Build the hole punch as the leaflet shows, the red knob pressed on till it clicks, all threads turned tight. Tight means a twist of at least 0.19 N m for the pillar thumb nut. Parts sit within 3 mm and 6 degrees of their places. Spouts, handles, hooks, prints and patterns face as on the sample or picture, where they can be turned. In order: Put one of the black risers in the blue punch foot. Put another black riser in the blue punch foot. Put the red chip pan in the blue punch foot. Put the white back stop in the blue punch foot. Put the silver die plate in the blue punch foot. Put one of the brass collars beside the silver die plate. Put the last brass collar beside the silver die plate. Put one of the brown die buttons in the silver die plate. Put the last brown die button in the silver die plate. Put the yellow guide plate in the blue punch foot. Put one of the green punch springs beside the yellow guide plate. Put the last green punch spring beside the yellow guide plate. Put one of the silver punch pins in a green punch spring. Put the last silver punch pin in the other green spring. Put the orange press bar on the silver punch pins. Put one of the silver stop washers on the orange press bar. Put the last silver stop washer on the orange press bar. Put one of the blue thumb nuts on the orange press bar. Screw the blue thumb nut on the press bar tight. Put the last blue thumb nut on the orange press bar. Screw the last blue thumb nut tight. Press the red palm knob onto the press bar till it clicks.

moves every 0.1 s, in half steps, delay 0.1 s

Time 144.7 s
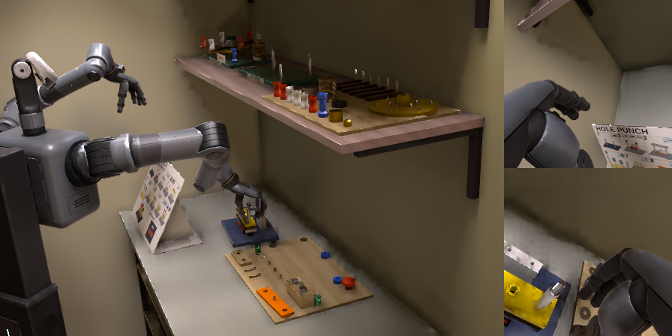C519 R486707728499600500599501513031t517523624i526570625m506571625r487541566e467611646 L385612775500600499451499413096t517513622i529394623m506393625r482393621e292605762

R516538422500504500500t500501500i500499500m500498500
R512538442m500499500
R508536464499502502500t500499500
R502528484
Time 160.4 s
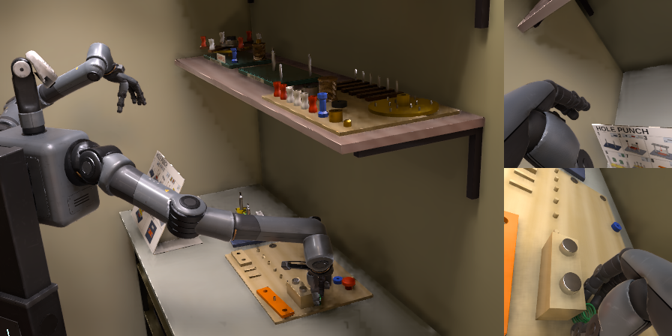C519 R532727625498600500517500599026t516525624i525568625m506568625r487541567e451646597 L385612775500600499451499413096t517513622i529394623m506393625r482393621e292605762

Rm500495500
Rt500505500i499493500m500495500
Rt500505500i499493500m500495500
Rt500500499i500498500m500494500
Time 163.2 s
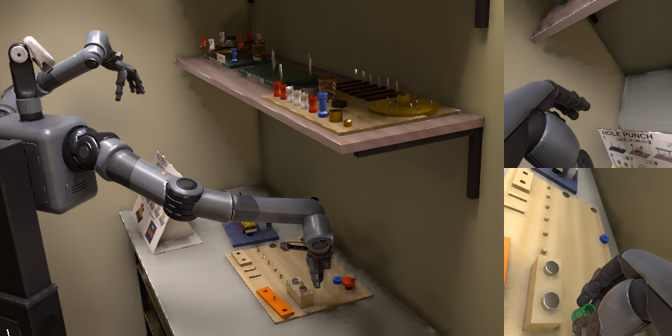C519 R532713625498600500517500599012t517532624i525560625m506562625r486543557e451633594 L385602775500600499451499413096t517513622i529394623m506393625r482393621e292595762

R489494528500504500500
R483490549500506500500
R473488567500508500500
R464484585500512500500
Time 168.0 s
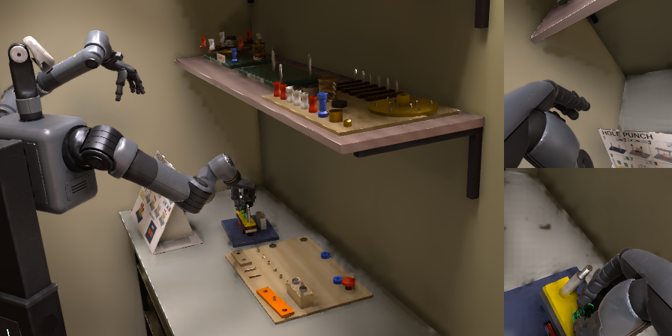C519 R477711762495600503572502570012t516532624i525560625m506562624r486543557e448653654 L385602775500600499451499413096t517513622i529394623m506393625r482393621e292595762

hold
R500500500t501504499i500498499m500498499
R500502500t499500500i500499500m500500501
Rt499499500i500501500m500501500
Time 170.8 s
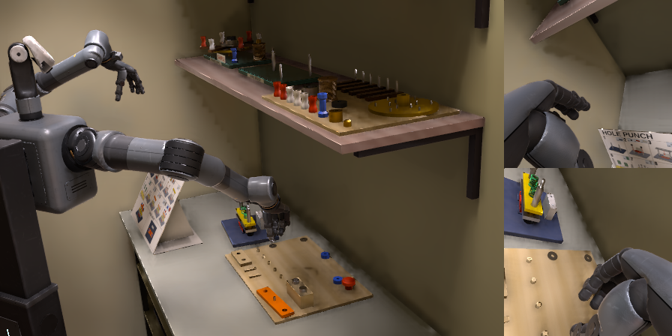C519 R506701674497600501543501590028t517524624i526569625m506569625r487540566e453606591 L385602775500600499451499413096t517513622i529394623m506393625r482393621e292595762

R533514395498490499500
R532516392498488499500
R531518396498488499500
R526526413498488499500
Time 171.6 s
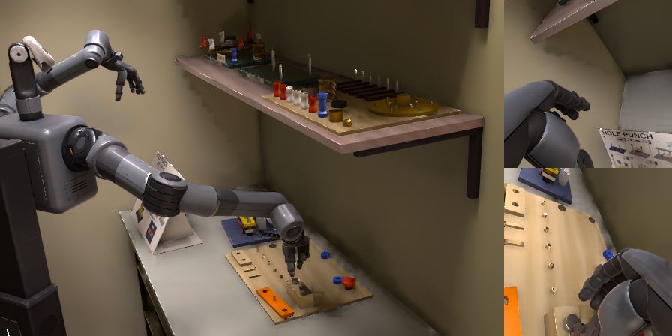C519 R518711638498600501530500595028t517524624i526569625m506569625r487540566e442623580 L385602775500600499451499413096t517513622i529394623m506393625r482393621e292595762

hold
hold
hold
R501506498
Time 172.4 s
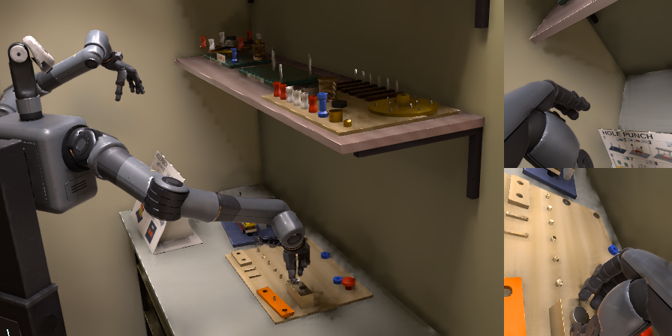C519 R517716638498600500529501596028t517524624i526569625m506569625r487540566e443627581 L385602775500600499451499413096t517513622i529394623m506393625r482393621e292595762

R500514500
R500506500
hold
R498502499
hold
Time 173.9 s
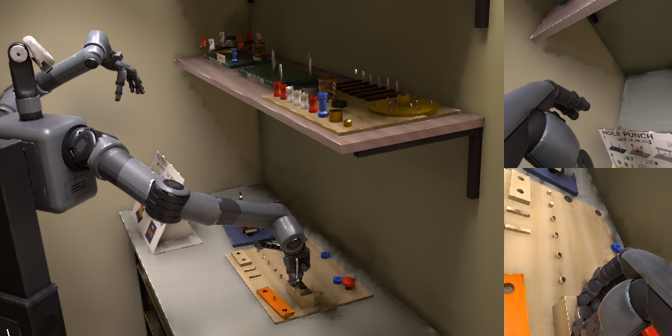C519 R517719638498600500529500596015t517530623i525562625m506563624r487540565e443629583 L385602775500600499451499413096t517513622i529394623m506393625r482393621e292595762

R500474500r500500497
R500464500
R499460502
R497458507r500501498
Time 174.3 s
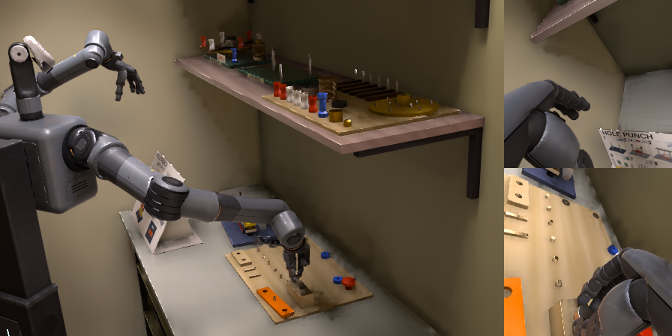C519 R518714638498600500530501596015t517531623i525562625m506563625r487540561e442626581 L385602775500600499451499413096t517513622i529394623m506393625r482393621e292595762

R494460515e503466493
R489460532
R482460557
R473464580500502500500
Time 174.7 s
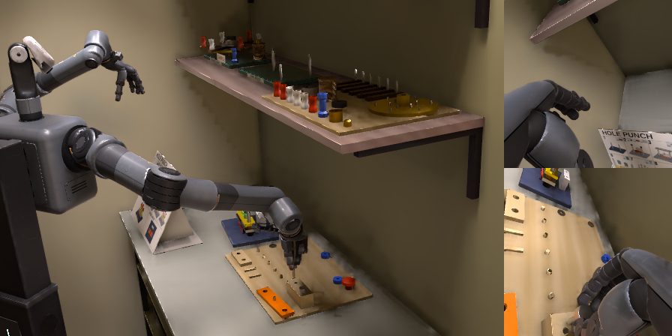C519 R516706641498600500530501595015t517531623i525562625m506563625r487541560e443619579 L385602775500600499451499413096t517513622i529394623m506393625r482393621e292595762

R469472593e525454523 L497500501
R466476601e535448537
R466478603500502500500
R466480601 L502502501
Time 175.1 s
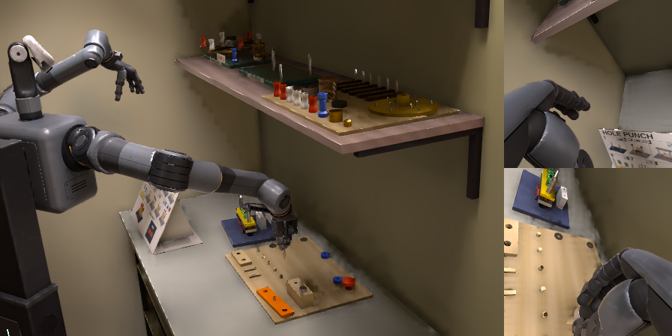C519 R510699661498600500531501595015t517531623i525562625m506563625r487541560e448608584 L385602775500600500451500413096t517513622i529394623m506393625r482393621e291595762

R466480601502502501500
R468480597502504501500
R468478597e520526530
R467478599e513572510
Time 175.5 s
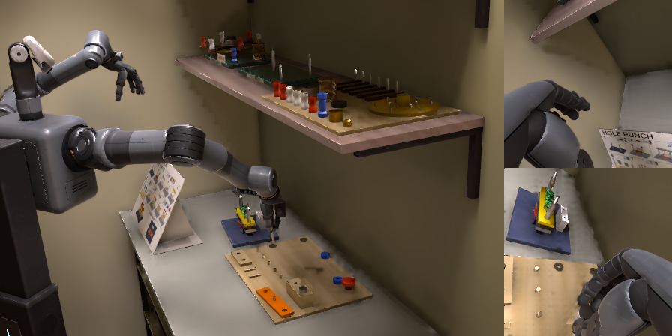C519 R503695683498600499532502595015t517531623i525562625m506563625r487541560e456599597 L385602775500600499451499413096t517513622i529394623m506393625r482393621e292595762

R466480601502504501500e513586520 Le500502500
R467480603
R467480605
R465478604501502498500
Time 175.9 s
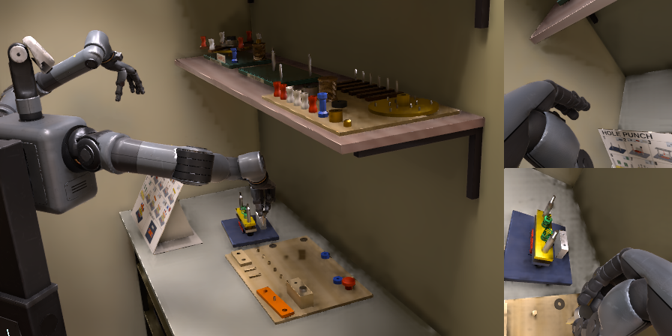C519 R495690705497600499534502594015t517531623i525562625m506563625r487541560e459616602 L385602775500600500451500413096t517513622i529394623m506393625r482393621e292595762

R465478604 L497500501
R466480603
R466482601
R469484595502502501500
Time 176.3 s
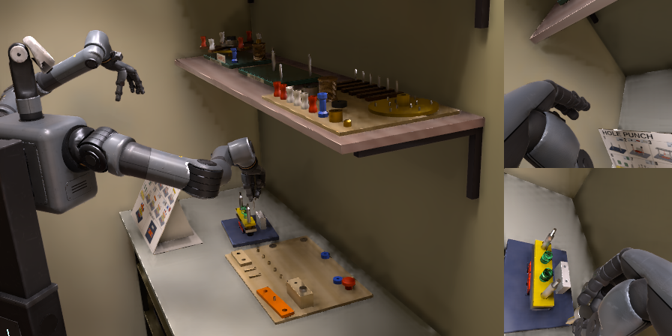C519 R487686729498600499534502594015t517531623i525562625m506563625r487541560e462630618 L385602775500600500451499413096t517513622i529394623m506393625r482393621e292595762

R472490588
R478510567500502500500 L500500500
R484526545
R491532522
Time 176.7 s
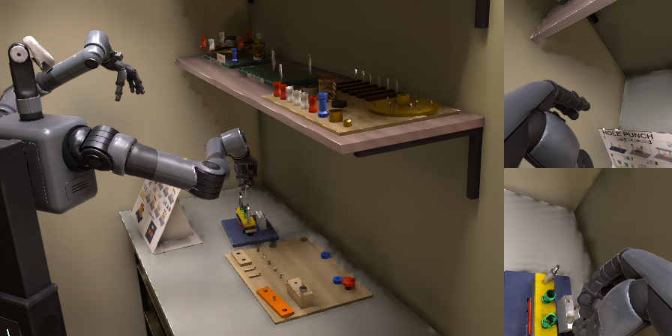C519 R481685748497600499535502593015t517531623i525562625m506563625r487541560e461637636 L385602775500600499451499413096t517513622i529394623m506393625r482393621e292595762

R498528506
R501518498
hold
R500500500501500498500
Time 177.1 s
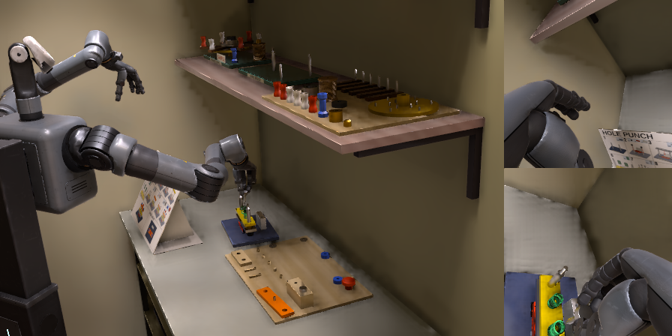C519 R480691751497600499536502593015t517531623i525562625m506563625r487541560e460640639 L385602775500600499451499413096t517513622i529394623m506393625r482393621e292595762

hold
R498500499
hold
R500508500499500502500
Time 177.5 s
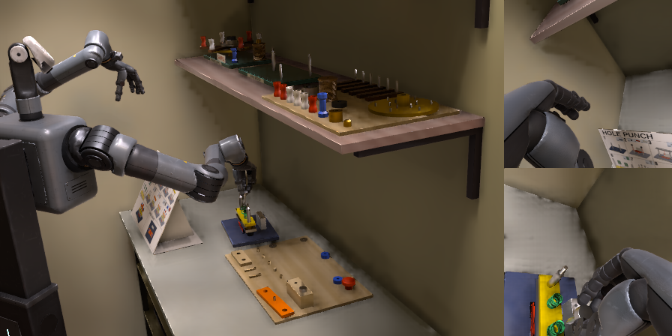C519 R480691751498600499536501593015t517531623i525562625m506563625r487541560e460640639 L385602775500600499451499413096t517513622i529394623m506393625r482393621e292595762

R502520501
R501536503499500504500
R501544503
R499540502499500502500
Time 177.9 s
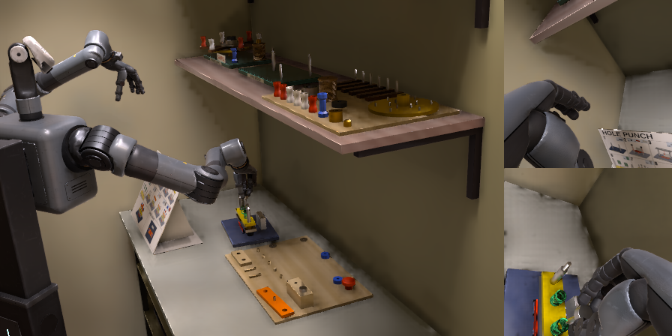C519 R480696751496600498536503593015t517531623i525562625m506563625r487541560e459641640 L385602775500600499451499413096t517513622i529394623m506393625r482393621e292595762

R501530498
R499522497
R498516499
R500508500
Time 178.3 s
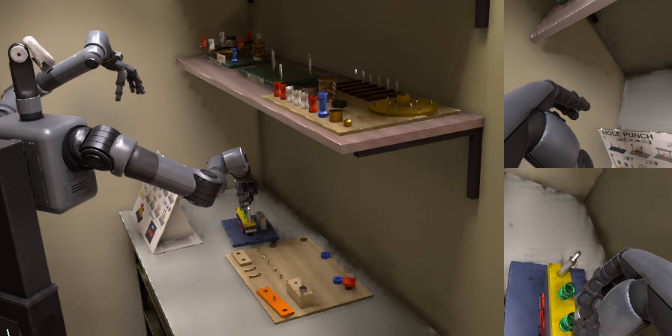C519 R480703751495600498536504593015t517531623i525562625m506563625r487541560e457644641 L385602775500600499451499413096t517513622i529394623m506393625r482393621e292595762

hold
hold
hold
R500504500
R502510501499500497500
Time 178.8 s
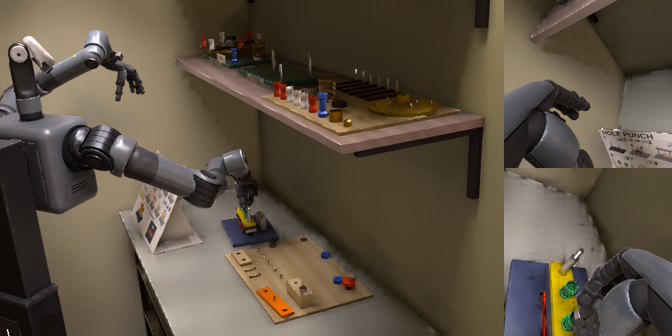C519 R480704751495600498536503593015t517531623i525562625m506563625r487541560e457645641 L385602775500600499451499413096t517513622i529394623m506393625r482393621e292595762

R502512501
R500510500
R498506499
hold
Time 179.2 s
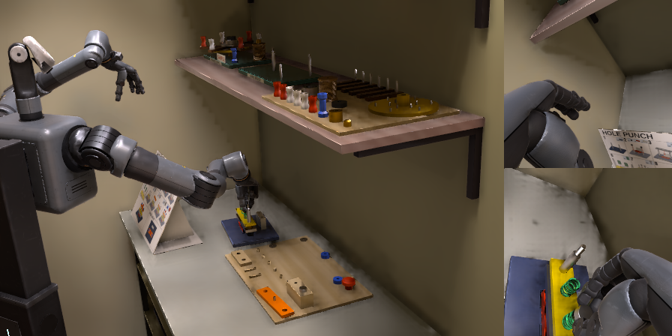C519 R480706751497600498536503593015t517531623i525562625m506563625r487541560e456645642 L385602775500600499451499413096t517513622i529394623m506393625r482393621e292595762

hold
R500502500t500503500i500498500
Rt500501500i500499500m500499500
Rt500499500i500501500m500501500
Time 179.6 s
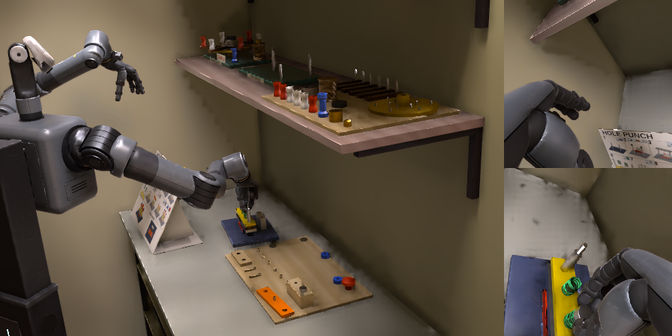C519 R480707751497600498536504593015t517530624i525562625m506563625r487541560e456646642 L385602775500600499451499413096t517513622i529394623m506393625r482393621e292595762

R500498500t500499500i500502500m500502500
R500486500t500498500i500503500m500503500
R501470498t500497500i500503500m500503500
R500454496t500496500i501505500m500505500r500499503
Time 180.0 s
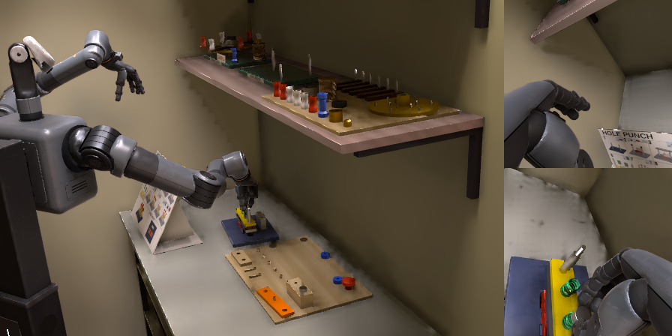C519 R480705751497600498536503593020t516528624i525564625m506565625r487541560e456645642 L385602775500600499451499413096t517513622i529394623m506393625r482393621e292595762

R501444492r500499505e517472485
R509448471m500502500r500499505
R516462448r500500504
R526484424
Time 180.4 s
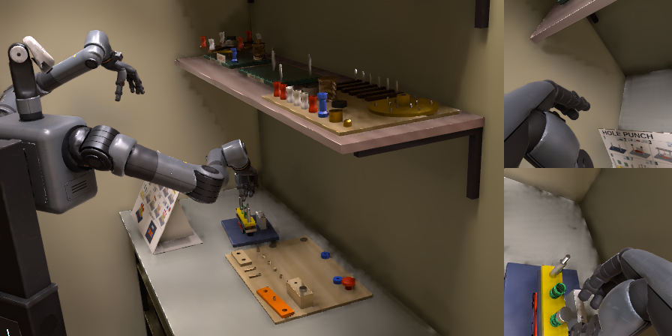C519 R482694747497600498536503593027t516525624i525569625m506569625r487540564e460640637 L385602776500600499451499413096t517513622i529394623m506393625r482393621e292595762

R531498407502502501500r500500502
R533506401
R533510401
R532512403
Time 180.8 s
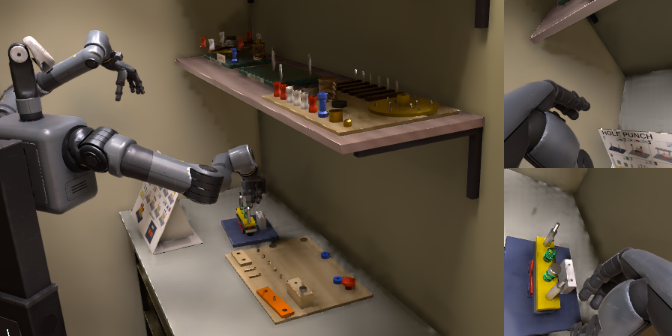C519 R489694726497600499537502593027t516525624i525569625m506569625r487540567e461633620 L385602775500600499451499413096t517513622i529394623m506393625r482393621e292595762

R532512403
R531512405498502499500
R530512404
R531512400500502500500e490422460
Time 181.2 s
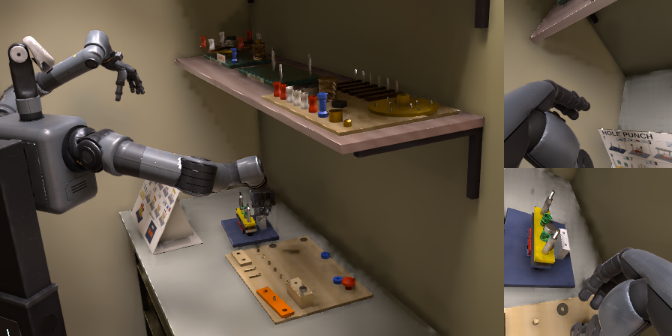C519 R496697705497600499538502593027t516525624i525569625m506569625r487540567e459622604 L385602775500600499451499413096t517513622i529394623m506393625r482393621e292595762

R534512399
R533512401
R530514402500502500500
R532512403
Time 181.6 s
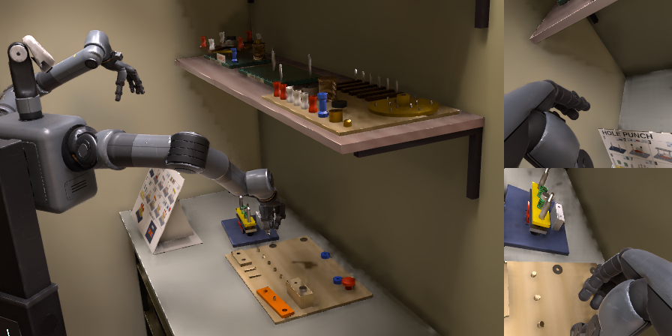C519 R503699682497600499539502592027t516525624i525569625m506569625r487540567e457604597 L385602775500600499451499413096t517513622i529394623m506393625r482393621e292595762

R533512407e488464493
R530512409500502500500e474520451
R531512396e464552428
R535508391500502500500
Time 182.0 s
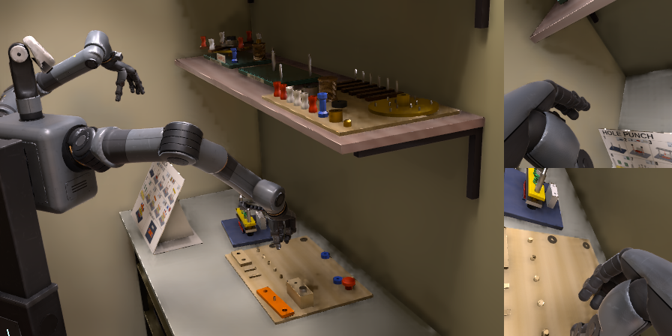C519 R511702662498600500541501591027t516525624i525569625m506569625r487540567e454597593 L385602776500600499451499413096t517513622i529394623m506393625r482393621e292595762

R533510395500502500500
R531514400 L500500500
R531518407
R527524420498502499500e484542487
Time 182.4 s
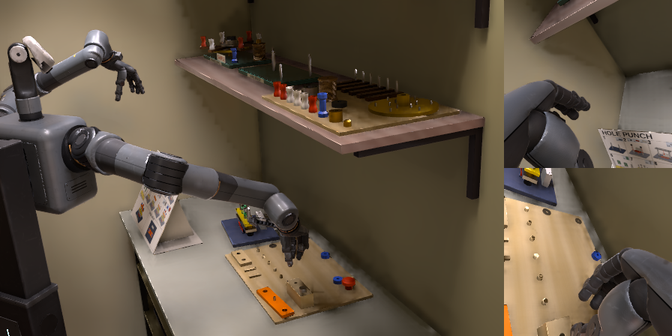C519 R518704639498600501541500591027t516525624i525569625m506569625r487540567e444610580 L385602775500600499451499413096t517513622i529394623m506393625r482393621e292595762

R522532433e491538496
R514532458500500500500e495532502
R506528481e501524507
R502516494
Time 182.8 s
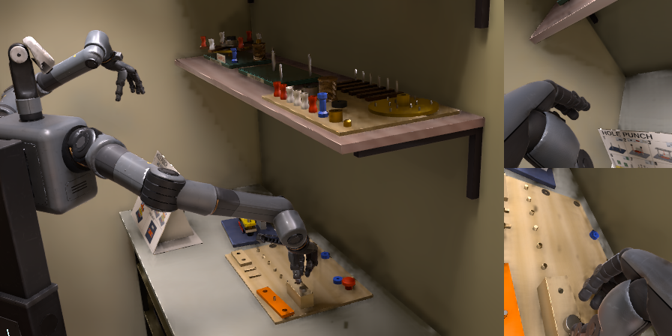C519 R522711627498600501542500591027t516525624i525569625m506569625r487540567e442620578 L385602775500600499451499413096t517513622i529394623m506393625r482393621e292595762

hold
hold
hold
R499508497
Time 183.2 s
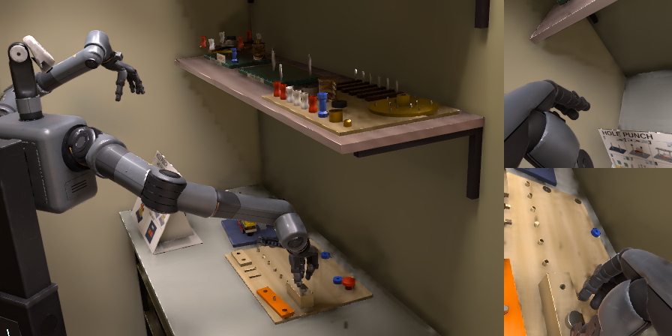C519 R522712626498600500542501591027t516525624i525569625m506569625r487540567e442621579 L385602775500600499451499413096t517513622i529394623m506393625r482393621e292595762

R501516498
R500524500
R500526500
R500522500
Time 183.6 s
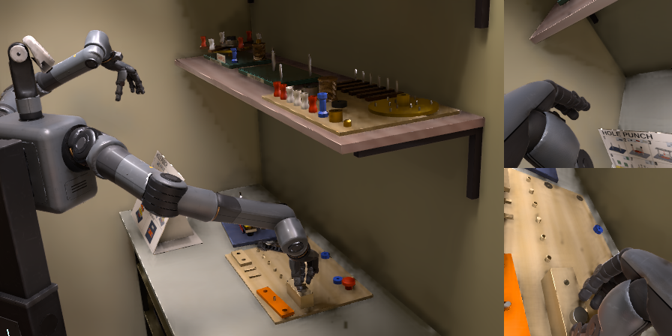C519 R522716626498600500542501591027t516525624i525569625m506569625r487540567e442624580 L385602775500600499451499413096t517513622i529394623m506393625r482393621e292595762

R500514500
hold
R498502499
hold
